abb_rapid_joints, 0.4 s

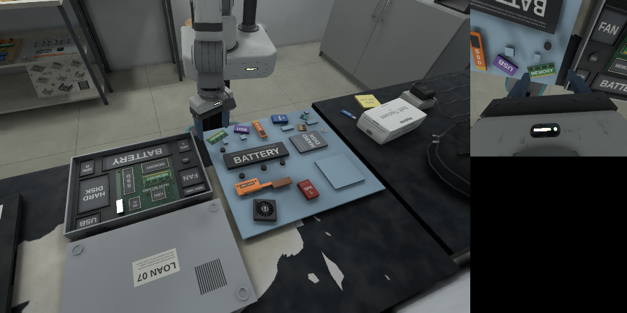R joints 9 31 134 -1 16 -37, 431 -56 63, 1 0 -100, 48 -88 1, 78. Torso joints 486. Base. Camera 942 -93 536, -64 13 -76, 17 99 3
MoveAbsJ [8.5,30.6,133.5,-0.6,15.5,-36.7], vmax, fine, tool0;
g_MoveTo 78.1;
Set_torso [486.1];
Set_base [0.0,0.0,0.0];

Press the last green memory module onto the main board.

MoveAbsJ [6.6,31.9,135.6,-0.7,12.2,-39.8], vmax, fine, tool0;
